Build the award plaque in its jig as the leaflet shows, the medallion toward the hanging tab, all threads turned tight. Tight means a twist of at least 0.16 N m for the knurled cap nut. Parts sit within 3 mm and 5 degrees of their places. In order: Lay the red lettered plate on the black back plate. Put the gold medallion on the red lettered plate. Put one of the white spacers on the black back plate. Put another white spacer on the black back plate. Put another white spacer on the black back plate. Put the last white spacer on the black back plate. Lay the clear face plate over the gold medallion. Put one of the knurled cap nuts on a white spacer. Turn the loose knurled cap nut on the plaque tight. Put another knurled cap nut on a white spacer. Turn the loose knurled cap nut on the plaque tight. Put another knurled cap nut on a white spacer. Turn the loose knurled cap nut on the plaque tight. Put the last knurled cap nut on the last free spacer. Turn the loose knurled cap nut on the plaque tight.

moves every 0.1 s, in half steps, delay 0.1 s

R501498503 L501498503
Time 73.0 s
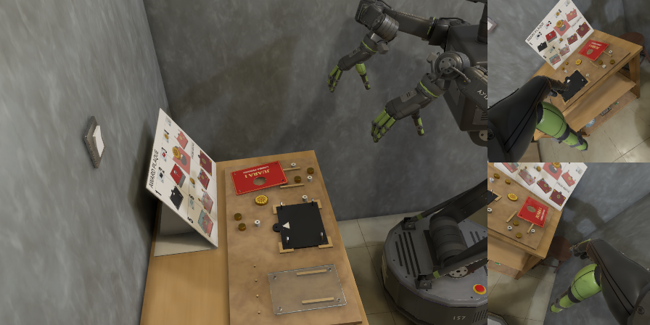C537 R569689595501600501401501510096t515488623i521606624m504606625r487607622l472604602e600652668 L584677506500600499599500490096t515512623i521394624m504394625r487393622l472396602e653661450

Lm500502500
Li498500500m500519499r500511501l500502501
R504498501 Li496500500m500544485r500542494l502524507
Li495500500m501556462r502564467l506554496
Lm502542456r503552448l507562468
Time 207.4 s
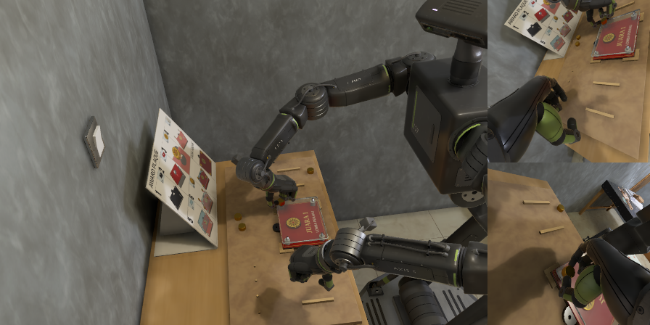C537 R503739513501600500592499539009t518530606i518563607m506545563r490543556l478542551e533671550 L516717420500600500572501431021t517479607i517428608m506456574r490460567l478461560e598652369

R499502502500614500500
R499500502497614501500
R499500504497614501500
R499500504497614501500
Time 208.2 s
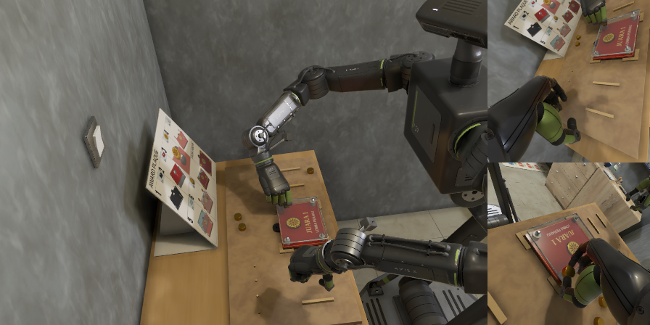C537 R503739513501600501529501404009t517530607i518563607m506545563r490543556l478542551e541673590 L516717420500600500572501431021t517479607i517428608m506456574r490460567l478461560e598652369

hold
Ri501495498
hold
R501500503499498502500t500502499i500497499
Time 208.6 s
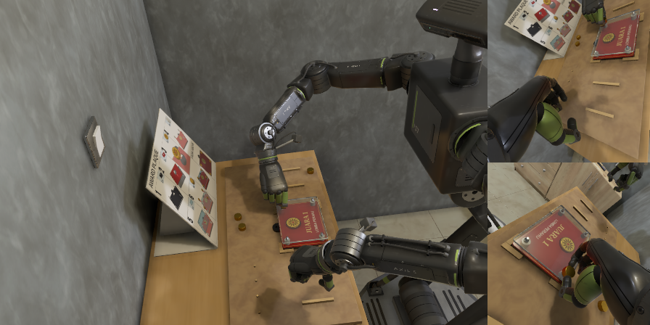C537 R503739513501600500520500402009t517530607i518563608m506545563r490543556l478542551e541673592 L516717420500600500572501431021t517479607i517428608m506456574r490460567l478461560e598652369

R501500503499496502500t500499500i499500500
R501498503500482500500t500497500i500502500
R502496501500462500500t499495500i499504500
R502496501500434500500i499504500
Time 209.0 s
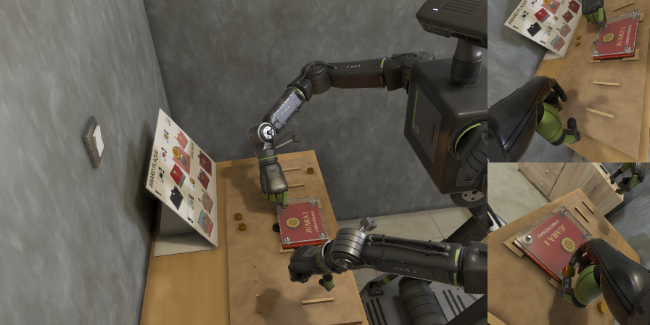C537 R503739513500600500530500405012t517528606i518565608m506545563r490543556l478542551e540674589 L516717420500600500572501431021t517479607i517428608m506456574r490460567l478461560e598652369

R503496499500406500500i500503500
R504496499502392501500t500499500i500502500m500499505r500500503l500499503
R505496497502386501500m500498507r500500504
R506496500502386501500m500498508r500498504l501498506
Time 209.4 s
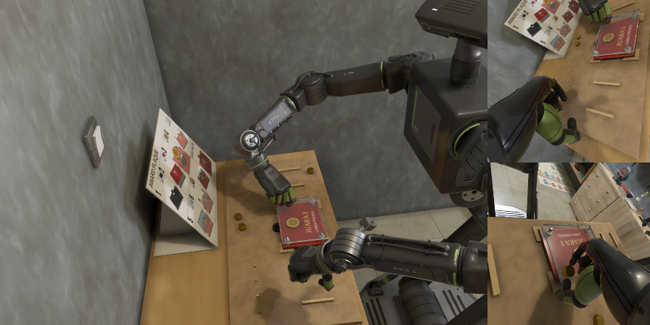C537 R503739513500600500585500447017t516525606i517569608m507544565r490543557l478541552e534674567 L516717420500600500572500431021t517479607i517428608m506456574r490460567l478461560e598652369

R506496502502384501500m500500506r500498506
R505496504502386501500m500501504r500498505l500500503
R503496503501388503500m500501503r500499504l500500502
R503498503501386503500l500500502
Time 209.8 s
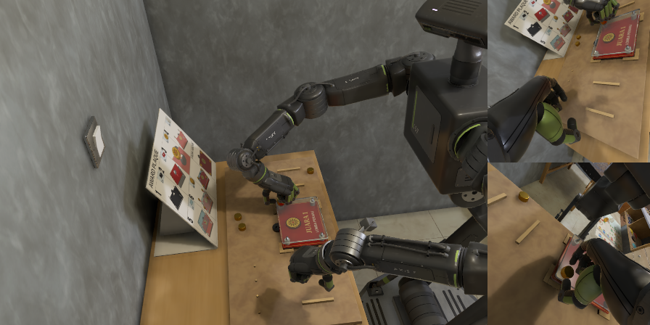C537 R503738513500600499596500529017t516525606i517569608m506544573r490541564l479540557e532671550 L516717420500600500572501431021t517479607i517428608m506456574r490460567l478461560e598652369

R505498504503384503500r500500502
R503496505503386503500
R503498505502386501500r500500501
R503498505502388501500
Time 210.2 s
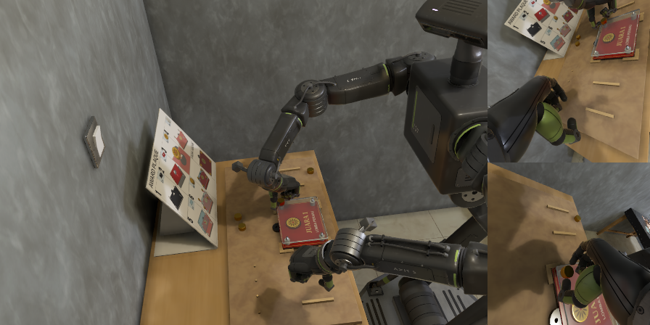C537 R503738513500600500539500592017t516525606i517569608m506544574r490541566l479539559e532665550 L516717420500600500572501431021t517479607i517428608m506456574r490460567l478461560e598652369

R501498504501388503500
R501498504501388503500
R503498505502388501500
R501496503500388500500
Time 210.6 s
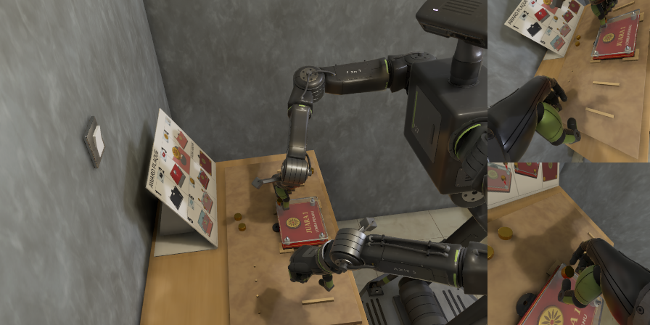C537 R503738514499600500456500590017t516525606i517569608m506544574r490541566l479539559e531656559 L516717420500600500572501431021t517479607i517428608m506456574r490460567l478461560e598652369

R501496503500388500500
R501498503500388500500e515458570
R499498502499386502500
R499498502499388502500e526488588
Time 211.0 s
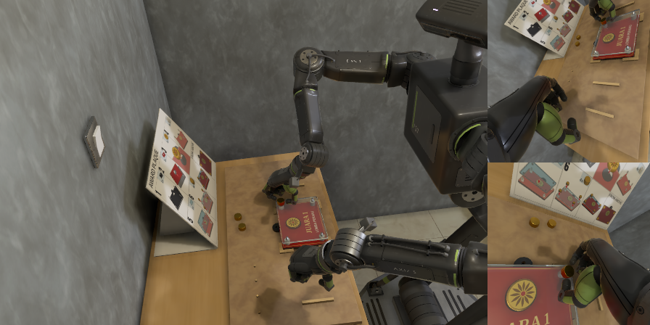C537 R503738514501600500403501526017t516525606i517569608m506544574r490541566l479539559e535648575 L516717420500600500572501431021t517479607i517428608m506456574r490460567l478461560e598652369

R499500502500388500500e530500590
R499502504500392500500
R497502501499404502500e516466522
R498500499497418501500
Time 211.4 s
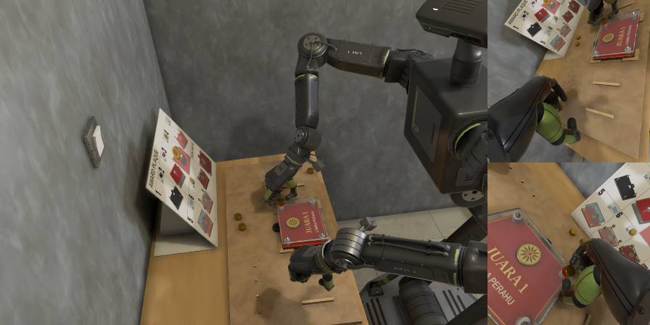C537 R504739514501600501416501446017t516525606i517569608m506544574r490541566l479539559e540644587 L516717421500600500572501431021t517479607i517428608m506456574r490460567l478461560e598652369

R496498499497452501500
hold
hold
hold
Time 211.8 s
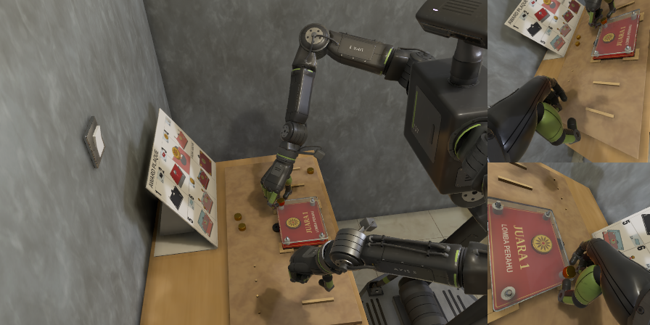C537 R503739514500600500436500424017t516525606i517569608m506544574r490541566l479539559e540640585 L516717420500600501572501431021t517479607i517428608m506456574r490460567l478461560e598652369

R501498503500500500500
R501498503t501501500i500499500
Rt501505500i500495500e499506502
R501498503500502500500
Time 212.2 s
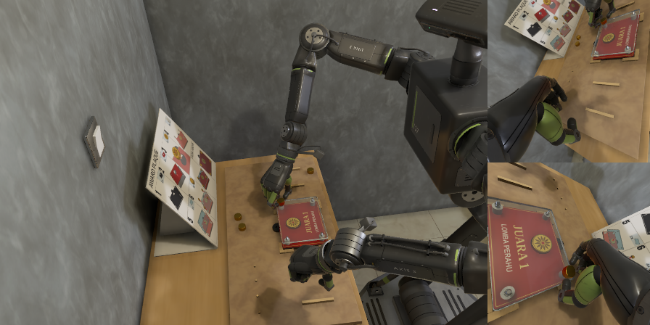C537 R503739514500600500436500424016t517525606i517568608m506544574r490541566l479539559e540640585 L516717420500600500572501431021t517479607i517428608m506456574r490460567l478461560e598652369

R501498503500504500500i501495500e501514511
R501498503500504500500t500502500i501495500e501518511
R503500503500518500500t500498499i500499499e504536527
R503500503500538500500t500501499i500497498m500500498r500500498l500500499
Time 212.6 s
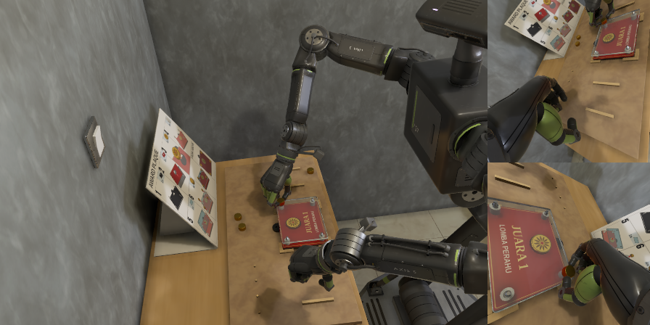C537 R503739514500600500433500426010t517529607i518563608m507544574r490541566l479539559e540645589 L516717420500600500572501431021t517479607i517428608m506456574r490460567l478461560e598652369

R503498505498566499500t501504498i501495497m500500497r500500497l500500497
R503498505498594499500t500504498m500500497l501500497
R503498503500610500500t500505498i501493498m500500497r500500497
R504498501500612500500m500500497r500500497l501501498
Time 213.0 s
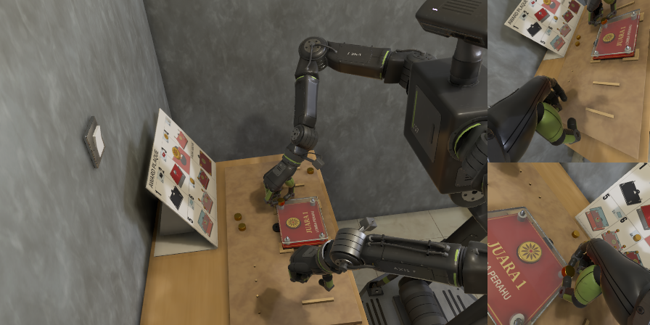C537 R503739514501600500403501474009t518530606i518563607m507544571r490540563l479540557e538656587 L516717420500600500572501431021t517479607i517428608m506456574r490460567l478461560e598652369

R504498501500614500500m500500497l500500498
R504500501500614500500t501505498m500500497r500500497l500500498e473524407
R504500501500614500500m500500497l500500498
R504500501501612498500m500500497r500500497l500501498
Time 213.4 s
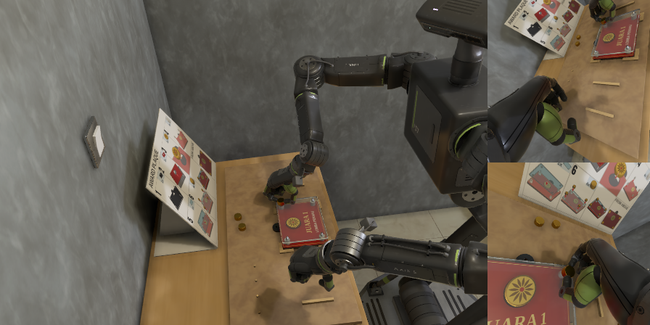C537 R503739514500600499417500556008t517530606i518563608m507544567r490540560l479540554e533663569 L516717420500600500572501431021t517479607i517428608m506456574r490460567l478461560e598652369

R503500499501612498500
R503500499501612498500m500500497r500501498l500501498e496508423
R503500499499614497500e497486425
R503500499499614497500e501492439
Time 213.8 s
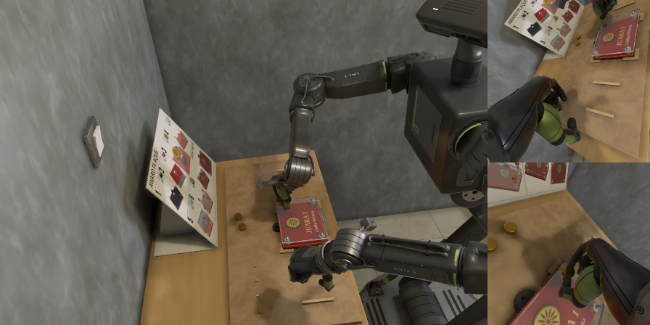C537 R504739514500600500487500599008t518530606i518563608m507544564r490541558l478541552e532666553 L516717420500600500572500431021t517479607i517428608m506456574r490460567l478461560e598652369

R501498498498614499500m500501499r499501499l500501499e503504453
R501498498498612499500
R501500498498614499500
R500500500498612499500r500502499
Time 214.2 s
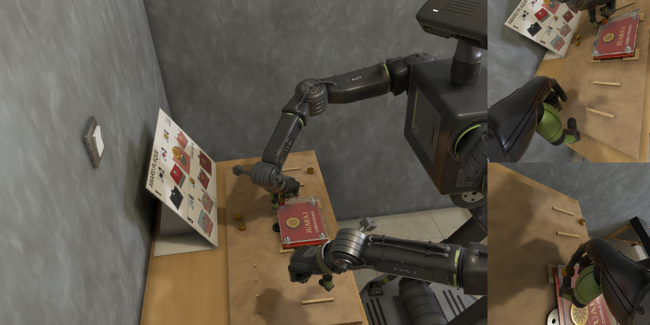C537 R503739513500600500568500574009t518530606i518563608m507545563r490542556l478542551e532669547 L516717420500600500572501431021t517479607i517428608m506456574r490460567l478461560e598652369

R500500500498612499500
R499500502500612500500
R499500502500612500500
R499498502497614501500
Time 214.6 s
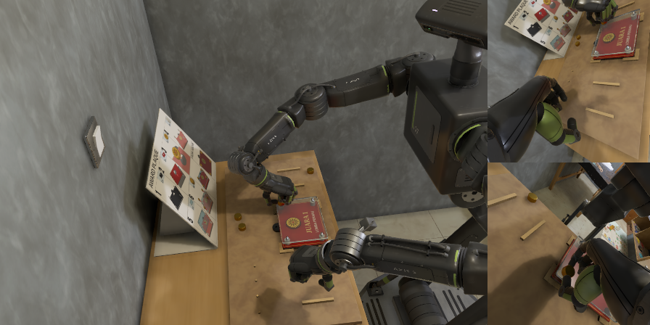C537 R503739513500600501600500498009t518530606i518563608m507545563r490543556l478542551e533673557 L516717420500600500572501431021t517479607i517428608m506456574r490460567l478461560e598652369

R501498504497612501500
R501498504497614501500
R501498504500614500500
R501498504499612502500
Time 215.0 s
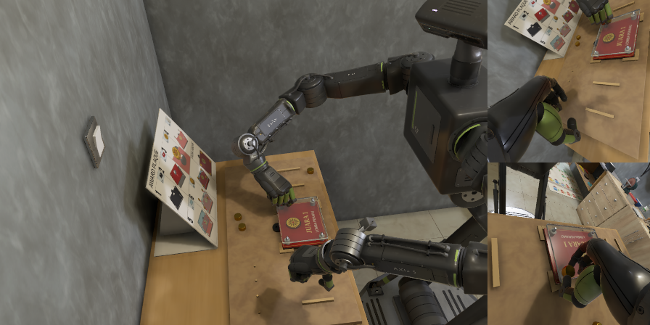C537 R503739513500600501564500423009t518530606i518563608m507545563r490543556l478542551e537674582 L516717420500600500572501431021t517479607i517428608m506456574r490460567l478461560e598652369

R501498504497584501500
R501498503496538501500
R501498503
hold
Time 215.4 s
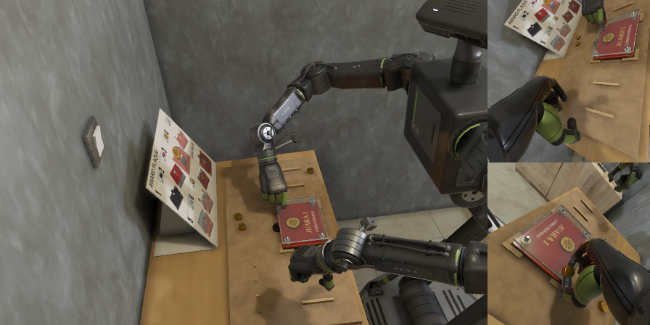C537 R503739513501600500520500402009t518530606i518563608m507545563r490543556l478542551e542673592 L516717420500600500572501431021t517479607i517428608m506456574r490460567l478461560e598652369

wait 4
Rt499504498i501492496
hold
hold
Rt500502499i501495498
R501498504502498501500t500501500i500498500
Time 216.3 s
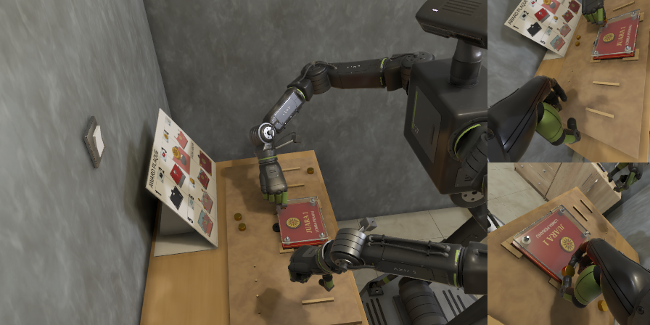C537 R503739513500600500520500402009t517530606i518563608m507545563r490543556l478542551e542673592 L516717420500600500572501431021t517479607i517428608m506456574r490460567l478461560e598652369

R501498504502492501500t500499500i500501500
R501496503499472502500t500496501i500503500
R504496501500448500500t500494501i500505499m500500501
R504496501500420500500t500495500i500505499m500499505r500499502l500499501
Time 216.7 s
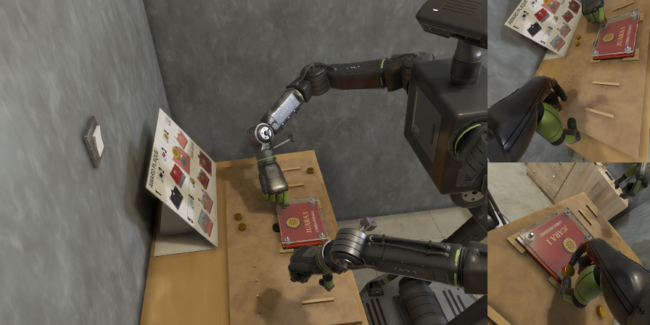C537 R503739514500600500541500409014t517527607i517567608m507545563r490543556l478542551e539674587 L516717420500600500572501431021t517479607i517428608m506456574r490460567l478461560e598652369

R503494499500398500500t500498499m500498507r500498506l501498505
R505494497502388501500i500501500m500498508r500496506l500498504
R507496498502386501500m500500506r500498506l501498506
R506498500502386501500i500499500m500501504r500500503
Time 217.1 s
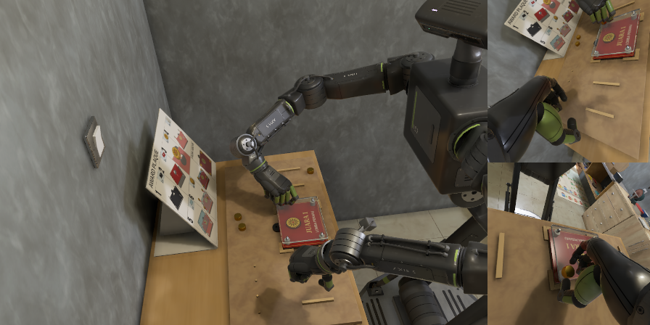C537 R503738513500600500594500466017t517525606i517570608m507543571r490540562l478540555e533674565 L516717420500600500572501431021t517479607i517428608m506456574r490460567l478461560e598652369

R506498502502386501500m500501503r500501503l501499504
R505498504501386503500r500500502
R503496503501386503500r500500502
R503498503503386503500
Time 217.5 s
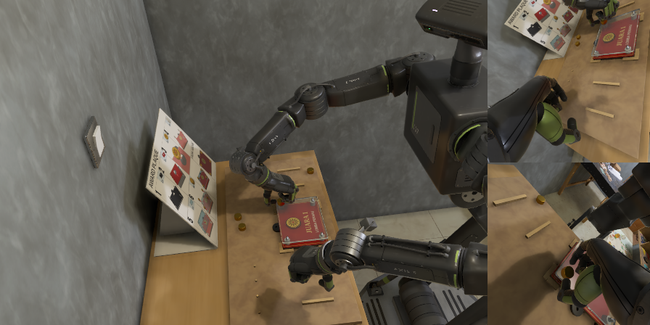C537 R503738513500600499587501549017t517525606i517569608m507544574r490540565l479539559e532671549 L516717420500600500572501431021t517479607i517428608m506456574r490460567l478461560e598652369

R503498503503386503500r500500501
R503498503502386501500
R503496505502388501500
R501498504501388503500
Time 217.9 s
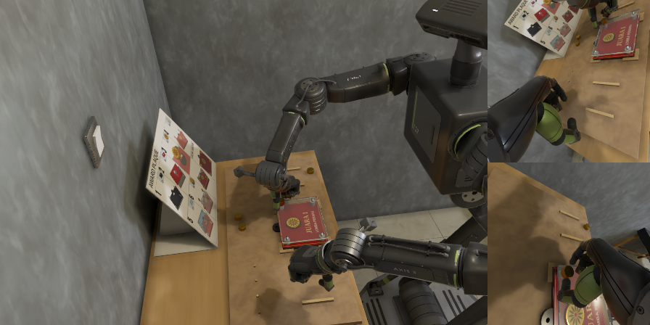C537 R504738514500600500519500598017t517525606i517569608m507544574r490540566l479539559e532664551 L516717420500600500572501431021t517479607i517428608m506456574r490460567l478461560e598652369

R501498504499388502500
R501498504500388500500
R501498504502388501500
R501498504502390501500e507454555
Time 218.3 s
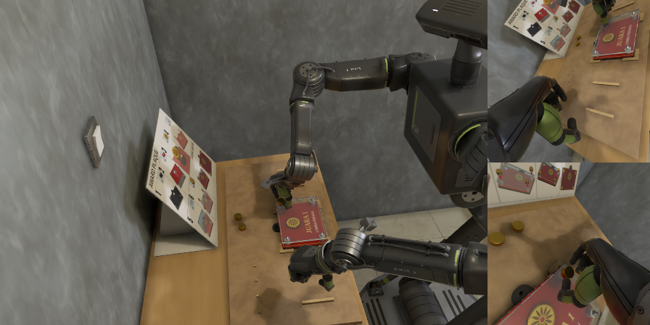C537 R503738514500600500438500578017t517525606i517569608m507544574r490540566l479539559e532655561 L516717420500600500572501431021t517479607i517428608m506456574r490460567l478461560e598652369

R501498503500388500500
R501496503499388502500
R501498503499388502500
R499500502500388500500e528496589
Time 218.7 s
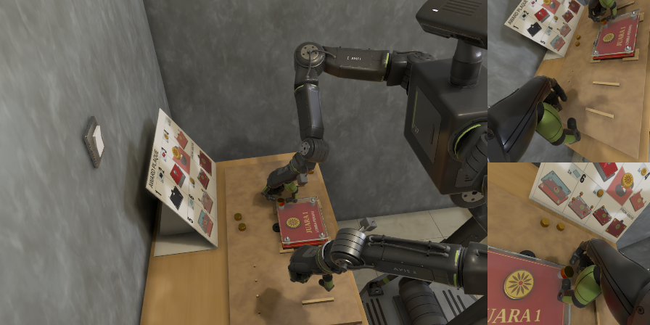C537 R503739514500600500400500505017t517525606i517569608m507544574r490540566l479539559e535648577 L516717420500600500572501431021t517479607i517428608m506456574r490460567l478461560e598652369

R497502501500390500500
R497502501499398502500
R499502502499406502500
R497498501497434501500
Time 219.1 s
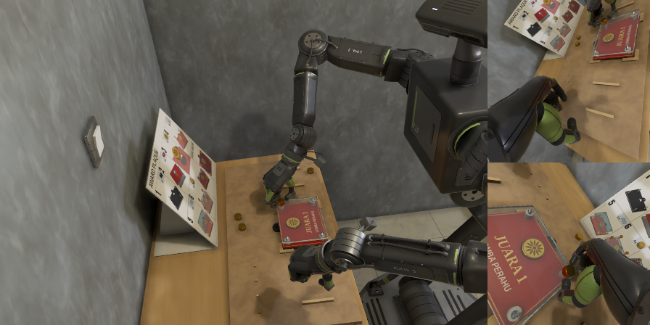C537 R504740514500600501426501432017t517525606i517569608m507544574r490540566l479539559e540643587 L516717421500600500572500431021t517479607i517428608m506456574r490460567l478461560e598652369

R496496501497472501500
hold
hold
Rt500501500i500499500
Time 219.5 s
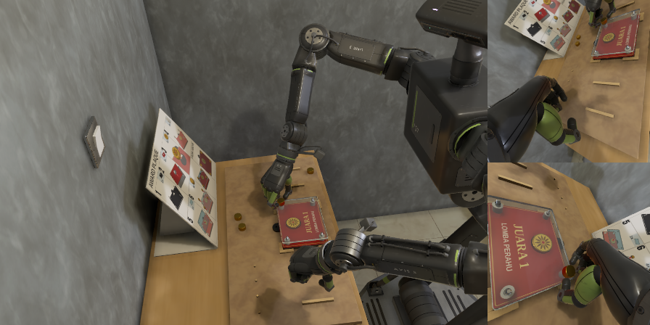C537 R503740514500600500436500424017t517525606i517569608m507544574r490540566l479539559e540640586 L516717420500600500572501431021t517479607i517428608m506456574r490460567l478461560e598652369

Rt500505500i500495500
Re501508504
R499498502498504499500i500495500
R501498503498506499500i501495500e501512509
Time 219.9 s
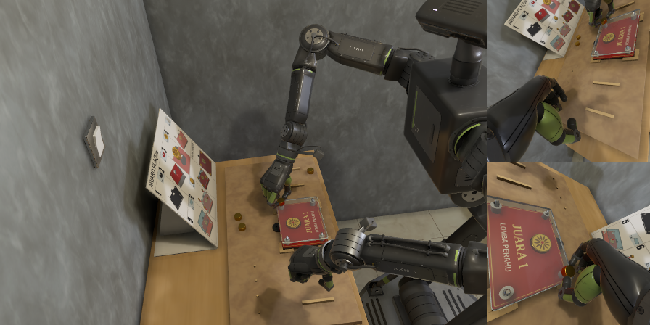C537 R503740514500600500434500425010t517529606i517565608m507544574r490540566l479539559e540642587 L516717420500600500572501431021t517479607i517428608m506456574r490460567l478461560e598652369

R502498501500518500500t500499500i501498499e503538524
R503500503501538498500t500501499i501497498m500500497r500500498l500501498
R503500505501566498500t501504498i501496497r500500497l501500497
R503498505500594500500m500500497
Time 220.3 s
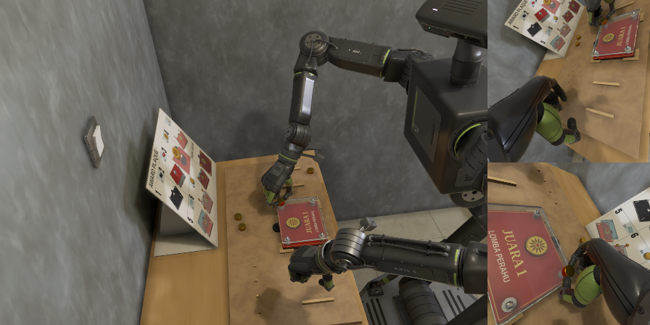C537 R503740514501600500415501447009t517529606i518563607m507544572r490540564l479539558e540651591 L516717420500600500572501431021t517479607i517428608m506456574r490460567l478461560e598652369

R503498503497608501500t501505498i501493498m500500497r500500497l501500497
R504498501499612502500m500500497r500500497
R504498501500614500500m500500497l500500498
R504498499501614498500t500505498m500500497r500500497l500500498e472522405
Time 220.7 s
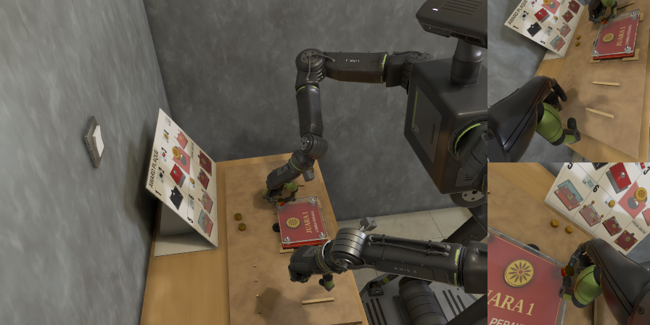C537 R503739515500600499404500527009t518530606i518563608m507544569r490540561l479539555e535661579 L516717420500600500572501431021t517479607i517428608m506456574r490460567l478461560e598652369

R503498499501614498500m500500497l500500498
R503498499500614500500
R502500501500614500500m500500497r500501497l500501498
R502500501501612498500e496510423
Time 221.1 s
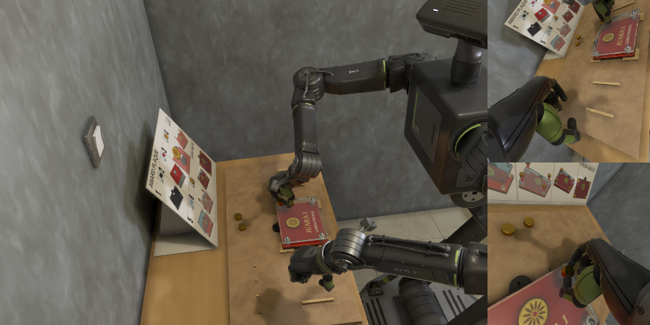C537 R504739514499600499458500591008t517530607i518563608m507544565r490540559l479539553e532667561 L516717420500600500572501431021t517479607i517428608m506456574r490460567l478461560e598652369

R503500499499612497500e497482425
R501498498499614497500m500501498r499501499l500501499e500486435
R500498500498614499500
R500498500498612499500
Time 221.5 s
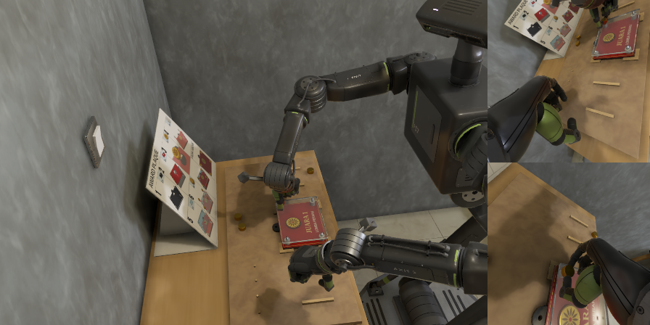C537 R504739513500600500541500591009t517530606i518563608m507545563r490542557l478541551e532667549 L516717420500600500572501431021t517479607i517428608m506456574r490460567l478461560e598652369

R500498500498614499500r500502499l500501500
R499500502498614499500
R499500502498614499500
R499500504498614499500e501510549
